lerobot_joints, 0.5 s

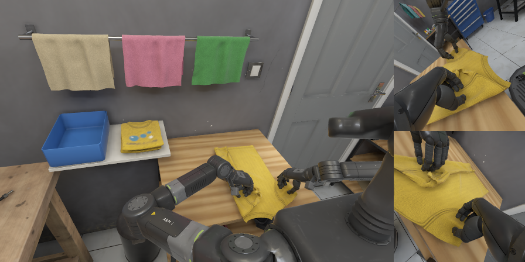R joints 84 71 -101 137 40 -54 56, 375 -202 16, 0 0 -100, 90 43 0, 23, tips 15 29 124, 21 67 125, 5 67 125, -12 62 121, -27 64 109. L joints 65 38 -73 112 82 -55 -23, 387 6 19, 0 -12 -99, -4 99 -12, 15, tips 15 -32 124, 21 -63 125, 4 -63 125, -13 -63 122, -28 -65 110. Torso joints 234. Base. Camera -87 374 731, 78 -24 -58, -25 -97 6
{"right_j1.pos": 83.9, "right_j2.pos": 70.8, "right_j3.pos": -101.1, "right_j4.pos": 136.8, "right_j5.pos": 40.0, "right_j6.pos": -53.5, "right_j7.pos": 56.4, "right_grip.pos": 24, "right_thumb_x.pos": 15.1, "right_thumb_y.pos": 28.7, "right_thumb_z.pos": 124.1, "right_index_x.pos": 20.8, "right_index_y.pos": 67.2, "right_index_z.pos": 125.1, "right_middle_x.pos": 4.5, "right_middle_y.pos": 66.6, "right_middle_z.pos": 125.3, "right_ring_x.pos": -12.2, "right_ring_y.pos": 62.4, "right_ring_z.pos": 121.3, "right_little_x.pos": -27.2, "right_little_y.pos": 63.6, "right_little_z.pos": 109.0, "left_j1.pos": 64.8, "left_j2.pos": 37.9, "left_j3.pos": -73.1, "left_j4.pos": 112.0, "left_j5.pos": 82.5, "left_j6.pos": -54.8, "left_j7.pos": -22.7, "left_grip.pos": 16, "left_thumb_x.pos": 15.2, "left_thumb_y.pos": -32.3, "left_thumb_z.pos": 123.7, "left_index_x.pos": 20.9, "left_index_y.pos": -62.6, "left_index_z.pos": 125.0, "left_middle_x.pos": 4.2, "left_middle_y.pos": -62.6, "left_middle_z.pos": 125.1, "left_ring_x.pos": -12.6, "left_ring_y.pos": -63.1, "left_ring_z.pos": 121.9, "left_little_x.pos": -28.0, "left_little_y.pos": -64.7, "left_little_z.pos": 109.5, "t1.pos": 233.8, "forward.pos": 0.0, "left.pos": 0.0, "turn_left.pos": 0.0}

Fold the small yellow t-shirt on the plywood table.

{"right_j1.pos": 83.7, "right_j2.pos": 70.8, "right_j3.pos": -101.2, "right_j4.pos": 136.7, "right_j5.pos": 39.7, "right_j6.pos": -53.4, "right_j7.pos": 56.5, "right_grip.pos": 25, "right_thumb_x.pos": 15.1, "right_thumb_y.pos": 28.0, "right_thumb_z.pos": 123.9, "right_index_x.pos": 20.8, "right_index_y.pos": 66.2, "right_index_z.pos": 125.1, "right_middle_x.pos": 4.5, "right_middle_y.pos": 66.4, "right_middle_z.pos": 125.3, "right_ring_x.pos": -12.2, "right_ring_y.pos": 61.1, "right_ring_z.pos": 121.4, "right_little_x.pos": -27.2, "right_little_y.pos": 62.6, "right_little_z.pos": 109.0, "left_j1.pos": 64.7, "left_j2.pos": 37.9, "left_j3.pos": -73.2, "left_j4.pos": 111.9, "left_j5.pos": 82.4, "left_j6.pos": -54.7, "left_j7.pos": -22.8, "left_grip.pos": 7, "left_thumb_x.pos": 15.2, "left_thumb_y.pos": -37.9, "left_thumb_z.pos": 122.2, "left_index_x.pos": 20.9, "left_index_y.pos": -60.0, "left_index_z.pos": 124.5, "left_middle_x.pos": 4.2, "left_middle_y.pos": -60.6, "left_middle_z.pos": 124.6, "left_ring_x.pos": -12.6, "left_ring_y.pos": -57.6, "left_ring_z.pos": 121.9, "left_little_x.pos": -27.1, "left_little_y.pos": -59.4, "left_little_z.pos": 109.6, "t1.pos": 233.6, "forward.pos": 0.0, "left.pos": 0.0, "turn_left.pos": 0.0}
